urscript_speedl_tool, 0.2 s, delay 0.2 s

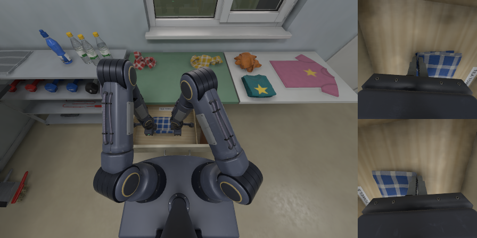R -7 790 347, 0 100 8, 0 8 -100, 3. L -189 789 347, 0 100 9, 0 -9 100, 4. Base. Head 0 60. Camera 1432, 0 87 50, 100 0 0

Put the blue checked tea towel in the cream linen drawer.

speedl(in_tool([0.000, 0.000, 0.000, 0.00, 0.00, 0.00]), a=5) # right
rq_move(254) # right
speedl(in_tool([0.000, 0.000, 0.000, -0.02, -0.01, 0.00]), a=5) # left
rq_move(252) # left
set_base([0.000, 0.000, 0.00])
set_head([0.00, 0.00])
